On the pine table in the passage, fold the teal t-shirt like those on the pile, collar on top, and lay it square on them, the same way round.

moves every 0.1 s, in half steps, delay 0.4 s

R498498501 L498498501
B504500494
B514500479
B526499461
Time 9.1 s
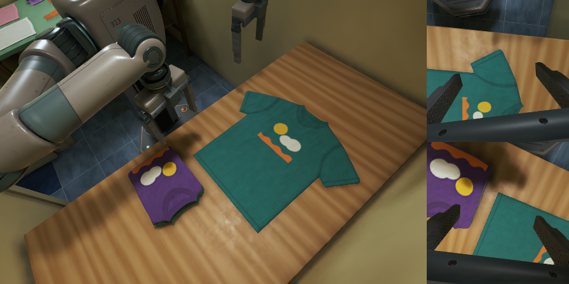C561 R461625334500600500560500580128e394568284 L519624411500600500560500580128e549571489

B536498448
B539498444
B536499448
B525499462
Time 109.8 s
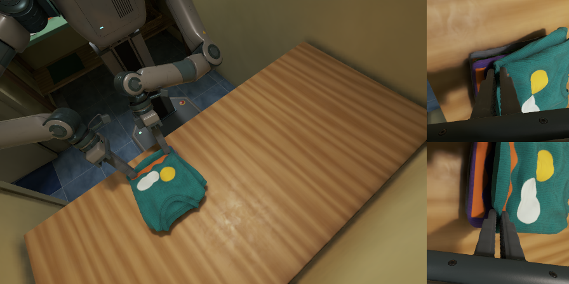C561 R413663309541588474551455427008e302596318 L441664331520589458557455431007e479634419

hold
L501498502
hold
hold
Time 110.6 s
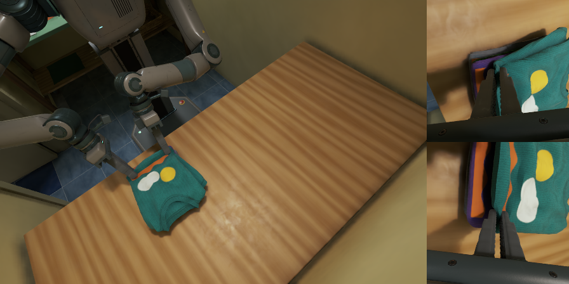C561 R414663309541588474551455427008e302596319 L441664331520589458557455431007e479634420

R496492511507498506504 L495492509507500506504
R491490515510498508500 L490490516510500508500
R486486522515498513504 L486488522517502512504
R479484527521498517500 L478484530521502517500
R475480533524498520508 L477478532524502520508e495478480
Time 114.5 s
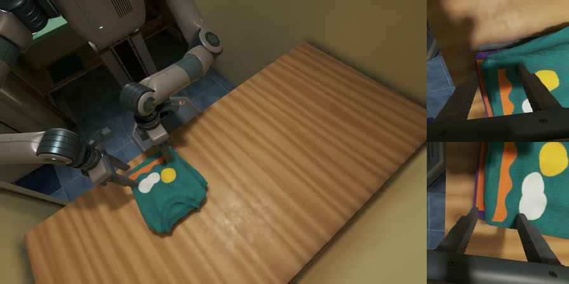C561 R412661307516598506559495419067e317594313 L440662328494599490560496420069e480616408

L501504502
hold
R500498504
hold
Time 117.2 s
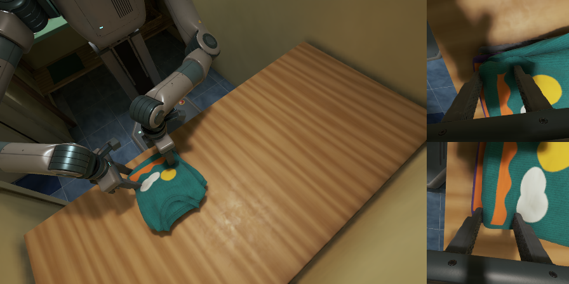C561 R413666306510598515560506420052e322596312 L441666328488599499560506420055e478615407

R505498496 L505498496
R505498496498500501493 L505496496499500498493
R506498495 L505498496
R506498495499500498494 L506498495497500499493
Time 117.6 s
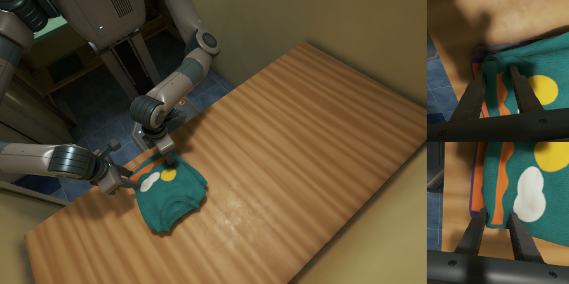C561 R414666305511598515560505420038e323596312 L442666326488599498560505420042e478615407

R505498496 L506498495
R505498496499500498493 L505498496498500501493
R505498496 L505498496
R505498496498500501495 L505498496499500498494
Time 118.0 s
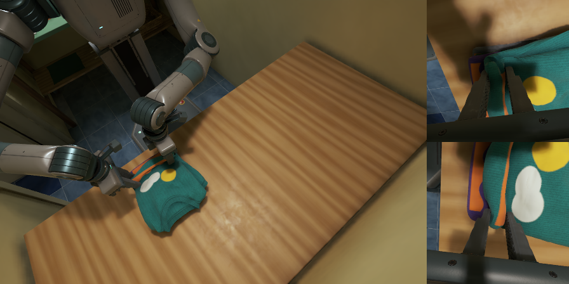C561 R415666304511598514560505420026e324596312 L443666325489599498560505420028e478614406

R505498496 L506498495
R504498498
R502498499497500499500 L504498498
Re504496498
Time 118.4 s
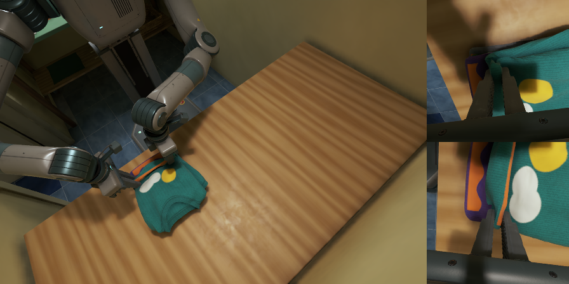C561 R416666303512598514560504420013e325596312 L444666324489599497560504420014e478613405

R501498502
hold
hold
hold
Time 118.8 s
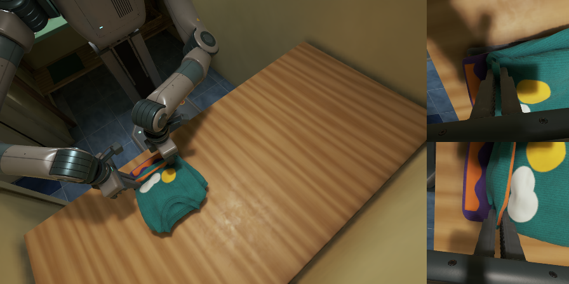C561 R416666302512598513560503420008e326596312 L444666323490599497560504420008e477613405

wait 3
R500494504497502499500 L498494505497500497500
R498490505496502495500 L497490508494500496500
R497486508493500494500 L496488511491500495500
R495484509490500493500 L496486511491498495500
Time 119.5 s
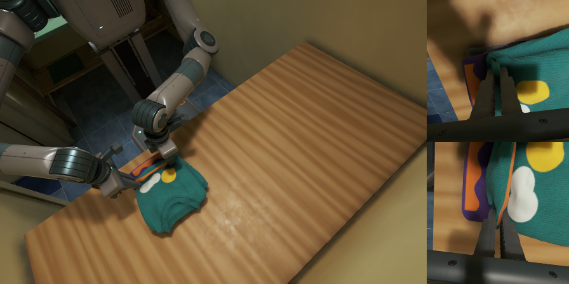C561 R416666302512598512560503420008e325595312 L445666323490599497560504420008e477612405

R496486511490500493500 L494488511490498493500
R494488511490500492500 L493488514490498492500
R492490512490500492500 L493492514487498491500
R493490514487500491500 L492492517487498491500
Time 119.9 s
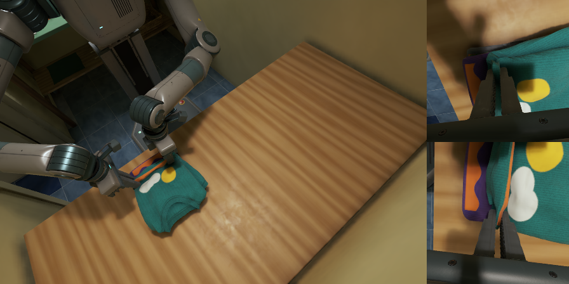C561 R416665302514599510560499420008e323595312 L444665323492599493560500420008e478613406

R492492517486500489500 L492492517487498491500
R493492519486502489500 L491492519487498491500
R493494519486500489500 L491494519486498489500
R493494519486500489500 L489496520486500489500
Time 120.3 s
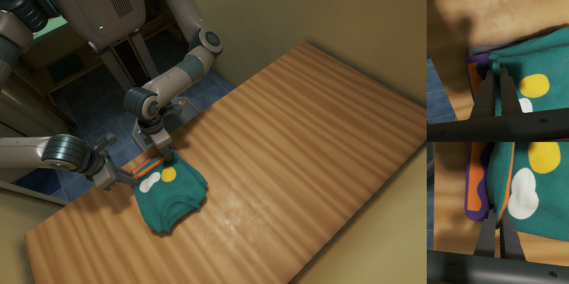C561 R415663304519598504559492420008e319594313 L443663325497599487561491421008e481615408

R492496517486500489500 L493498519486500489500
R492496517486500489500 L493498519486498489500
R494500516486502489500 L494500516486498489500
R494500516486502489500 L492500517487498491500
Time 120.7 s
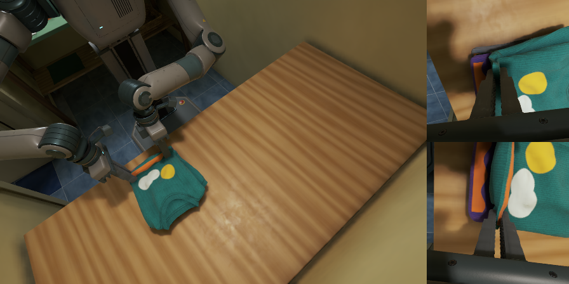C561 R414662306525597495558481421008e313594314 L441662328503598479561481423008e483618411

R495502513487500491500 L493502514487498491500
R495502513487500491500 L493502514488498492500
R496502511490500492500 L495502513488500492500
R496502511490500493500 L496502511490500493500
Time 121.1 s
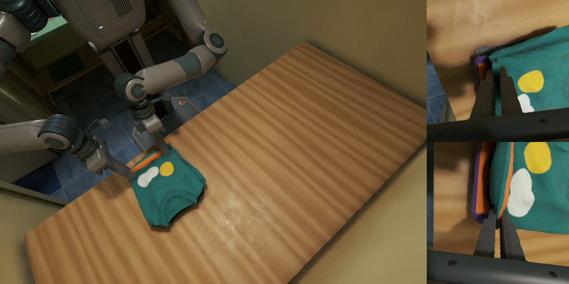C561 R412662308532594487556471423008e307594316 L440663330510595471560471425008e484621413

R498502510492500493500 L498502510490500493500
R498502510493500494500 L497502508493500494500
hold
R500498504497500499500
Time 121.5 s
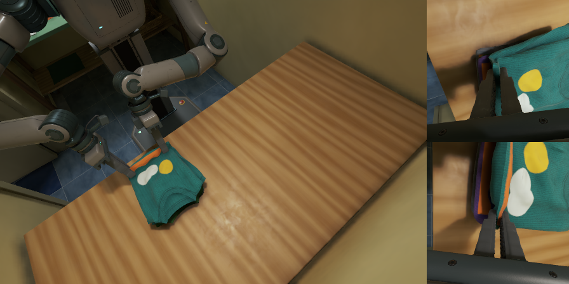C561 R412663310536591481554462425008e303595318 L439663332515592464559463428008e485623415

hold
hold
hold
R500498504
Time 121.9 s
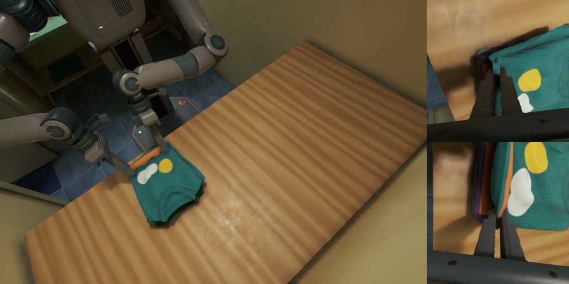C561 R411664311539589477553458426008e301596319 L439664333517590461558458430008e485624417

R500498504500500500508 L499498503500500500507
R498496505501500502500 L500498504501500502500
R498494505503500503514 L498496505503500503521
R496492506507500506500 L497494508506502504500
R493492510510500508504 L492492512510504507504
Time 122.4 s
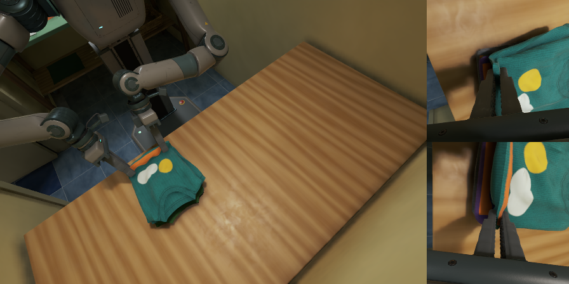C561 R411664311539589477553458426008e301596319 L439664333517590461558458430008e485624417

R488492517514498511500 L489490518514506511500
R483488525517498512504 L483486525517506514504
R477484532520498515500 L476484530520506515500
R476478535520498515508 L475476531520506515508
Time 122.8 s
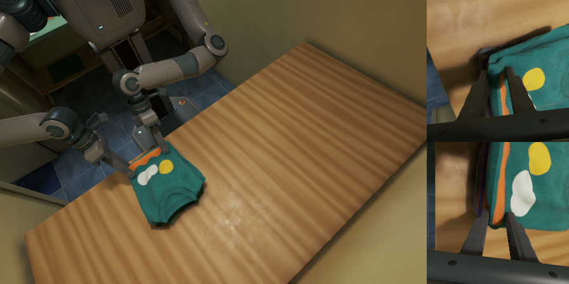C561 R411663312537590479554461425034e301595319 L438663334516592463558461428033e485624416

R477468532518498516500e515476489 L476468530519506513500
R484454523514498511510 L486454522516506510510
R494440511510498508500 L494440511511504506500
R500438500505500506504 L505438502506504504503
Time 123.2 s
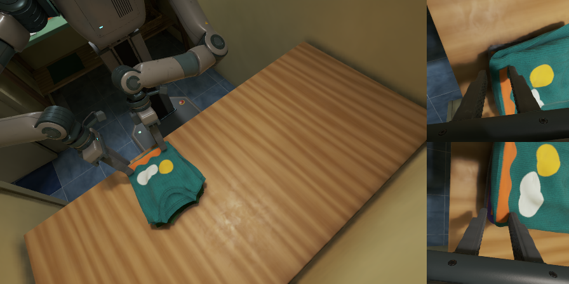C561 R408661315530595489557473422046e302594318 L435662337507596472558473423046e485623416

R504444494 L509446496
R504452489500500504505 L517456494504502500504
R504454485500498504500 L521458493504502500500
R503450479500498504507 L525454493504502500504
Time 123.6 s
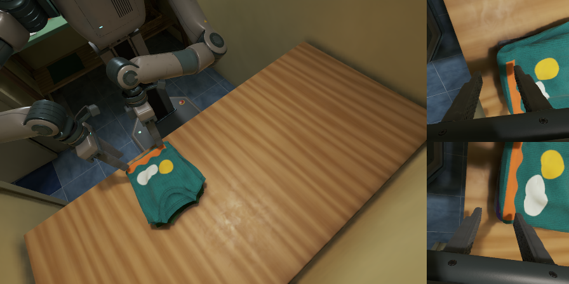C561 R405654318524597497559483421060e304589317 L433654340501598481557484419058e484620413

R504444474501500506500 L531452490504502500500e522444486
R506438471501500506509 L538454487504500500504e532430488
R509434467499500507500 L545456484504500500500e540420491
R510434465499500507510 L550464484504500500503e532430494
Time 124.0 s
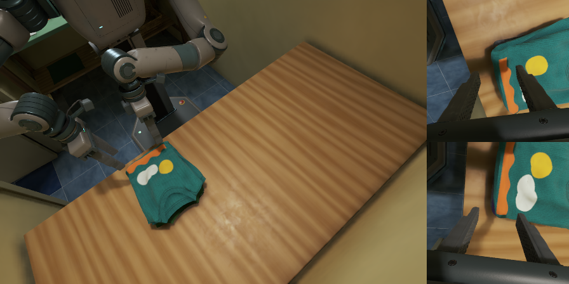C561 R406646316522598498560485421072e307586315 L436646339500599483555486418066e485614410

R510434460499500507500 L552472483504500500500e527440497
R510434458500500509511 L557478481504498500500e522452499
R511436456500498509500 L560482477504498500500e517458499
R512440455500498509511 L562484476504498500505
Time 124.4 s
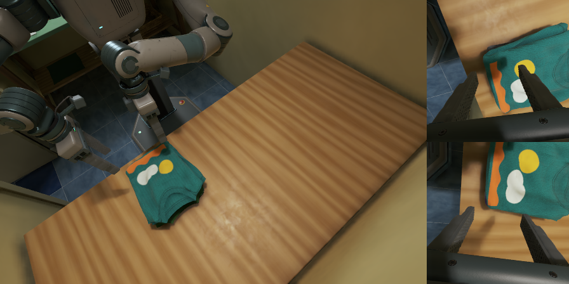C561 R407635310518598498560487421091e310583313 L442639336500599486555488417073e490604408

R515444456501498506500 L563488478504498500500
R513450457501500506509 L561490479503496501500
R512454459499500507500 L559492480503496501500
R512460464499500507506 L553492482503496501500
